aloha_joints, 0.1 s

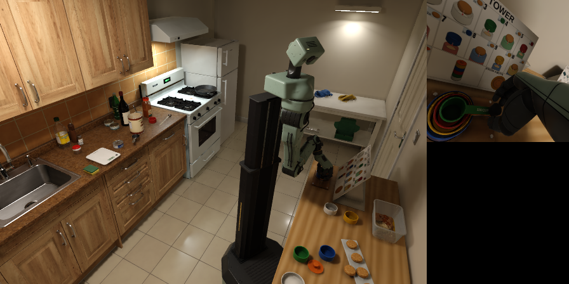R joints -111 11 92 -38 -110 96, 42 453 950, 0 0 -100, 100 7 0, 37, tips 20 28 149, 32 84 151, 8 84 150, -14 49 71. Torso joints 821. Base. Camera 883 -957 2085, -73 44 -52, 51 86 1
[-1.930, 0.188, 1.598, -0.662, -1.918, 1.673, 0.32, 0.020, 0.028, 0.149, 0.032, 0.084, 0.151, 0.008, 0.084, 0.150, -0.014, 0.049, 0.071, 0.821, 0.000, 0.000, 0.000]

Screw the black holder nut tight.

[-1.930, 0.186, 1.600, -0.662, -1.918, 1.671, 0.35, 0.020, 0.026, 0.149, 0.031, 0.086, 0.150, 0.008, 0.086, 0.150, -0.014, 0.048, 0.078, 0.821, 0.000, 0.000, 0.000]
